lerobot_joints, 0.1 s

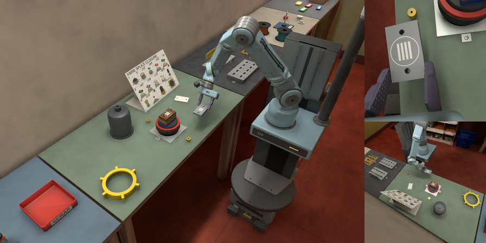R joints 50 35 -33 128 63 71 8, 286 -368 121, 67 6 -74, 8 -100 0, 49. Torso joints 518. Camera 1303 264 1040, -61 -45 -66, -60 80 0
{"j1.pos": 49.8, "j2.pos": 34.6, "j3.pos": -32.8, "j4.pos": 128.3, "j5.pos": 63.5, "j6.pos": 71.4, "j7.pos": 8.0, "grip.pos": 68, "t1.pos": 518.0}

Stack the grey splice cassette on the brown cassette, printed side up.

{"j1.pos": 44.5, "j2.pos": 33.7, "j3.pos": -33.7, "j4.pos": 123.0, "j5.pos": 64.0, "j6.pos": 69.9, "j7.pos": 18.0, "grip.pos": 56, "t1.pos": 518.0}
